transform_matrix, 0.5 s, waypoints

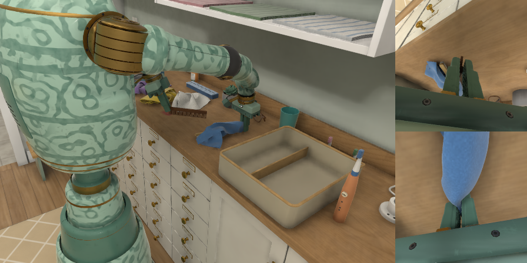R 595 -98 14, 9 0 -100, 0 100 0, 4. L 341 74 97, 29 -29 -91, 72 70 0, 7. Base. Camera -200 -851 600, 52 70 -49, 81 -58 3
right matrix: -0.996 0.000 0.087 0.595 0.000 1.000 0.002 -0.098 -0.087 0.002 -0.996 0.014; gripper: 0.004
left matrix: -0.634 0.717 0.291 0.341 0.654 0.697 -0.294 0.074 -0.413 0.004 -0.911 0.097; gripper: 0.007
base: 0.000 0.000 0.000

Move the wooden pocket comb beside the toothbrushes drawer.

right matrix: -0.996 -0.001 0.090 0.596 -0.001 1.000 0.002 -0.098 -0.090 0.002 -0.996 0.013
left matrix: -0.122 0.929 0.348 0.360 0.877 0.265 -0.400 0.201 -0.465 0.257 -0.848 0.074; gripper: 0.005
